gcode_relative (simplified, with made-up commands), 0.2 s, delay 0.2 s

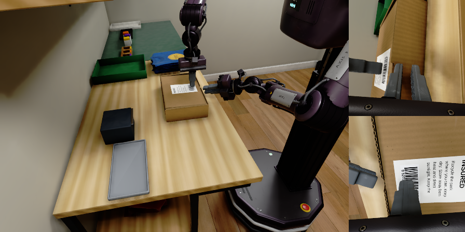R 455 -152 83, 0 1 -100, 100 2 0, 0. L 390 -145 48, 79 -53 -31, -37 -1 -93, 12. Base. Camera 606 658 548, -6 -78 -62, -99 12 -6

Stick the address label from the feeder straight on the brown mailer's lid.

T1 G91 G1 X0.3 Y-20.2 Z19.8 A0.0 B0.0 C0.0 S34.0
T2 G91 G1 X-15.1 Y29.9 Z21.2 A0.0 B0.2 C0.0 S56.4
